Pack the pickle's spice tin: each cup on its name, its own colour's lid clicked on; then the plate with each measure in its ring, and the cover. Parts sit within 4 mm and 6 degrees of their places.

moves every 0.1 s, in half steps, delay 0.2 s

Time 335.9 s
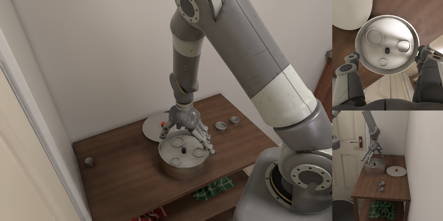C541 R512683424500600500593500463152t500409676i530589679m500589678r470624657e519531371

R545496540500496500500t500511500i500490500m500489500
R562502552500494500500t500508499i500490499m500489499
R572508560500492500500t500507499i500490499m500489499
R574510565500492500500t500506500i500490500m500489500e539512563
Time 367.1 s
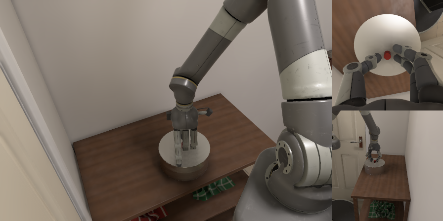C541 R511680424500600500505500400033t500470676i530524678m500527679r470618663e565531401

R511412483t500480500i500521500m500520500r500502498
R519420471
R525444465i500507500r500505496
R526468463
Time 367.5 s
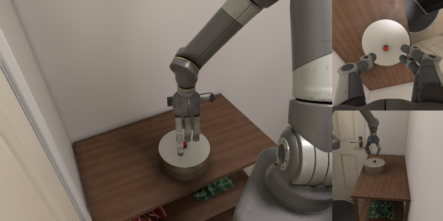C541 R515660420500600501504501400074t500451676i530548678m500549678r470621660e573520386

R517486476r500503497
hold
hold
hold
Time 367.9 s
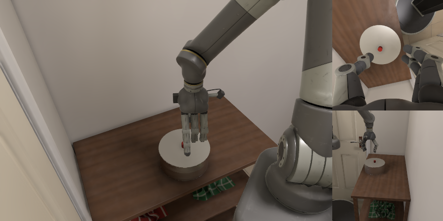C541 R518657415500600501504501400077t500449676i530549678m500550678r470625657e575516378

hold
R501500498
hold
hold
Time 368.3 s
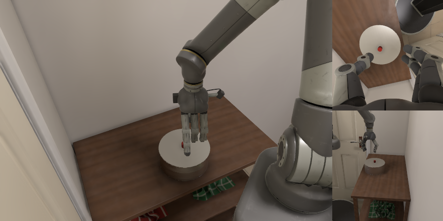C541 R518657415500600500504500400077t500449676i530549678m500550678r470625657e575516378

hold
hold
hold
hold
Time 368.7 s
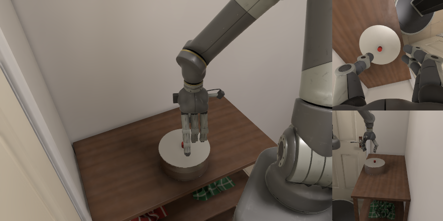C541 R518657415500600500504500400077t500449676i530549678m500550678r470625657e575516378

hold
hold
hold
hold
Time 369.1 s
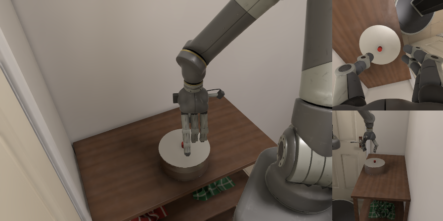C541 R518657415500600500504500400077t500449676i530549678m500550678r470625657e575516378

done
